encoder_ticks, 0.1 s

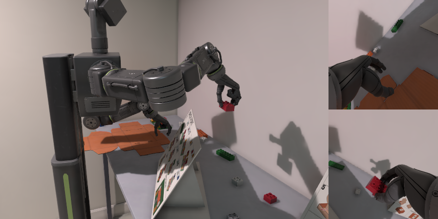R joints 94 65 -80 121 68 -81 57, 503 -242 340, 0 0 -100, 100 0 0, 27, tips 13 19 104, 20 58 106, 5 58 105, -9 35 47, -18 35 43. L joints -24 14 -6 140 1 -78 14, 342 198 68, 0 0 -100, -100 0 0, 49, tips 13 -8 104, 20 -70 106, 5 -70 105, -8 -34 55, -18 -33 50. Torso joints 758. Base. Camera 114 -1070 570, 18 95 -27, 98 -19 0
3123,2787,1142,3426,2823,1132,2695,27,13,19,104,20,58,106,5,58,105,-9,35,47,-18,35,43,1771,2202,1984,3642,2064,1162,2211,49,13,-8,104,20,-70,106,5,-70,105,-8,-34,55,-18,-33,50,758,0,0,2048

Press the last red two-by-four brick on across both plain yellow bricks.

3123,2788,1143,3428,2823,1132,2695,12,14,34,100,19,50,104,5,51,103,-9,35,48,-18,35,43,1770,2202,1984,3643,2063,1162,2212,49,13,-9,104,20,-70,106,6,-70,105,-9,-34,55,-18,-33,50,758,-9,20,2117
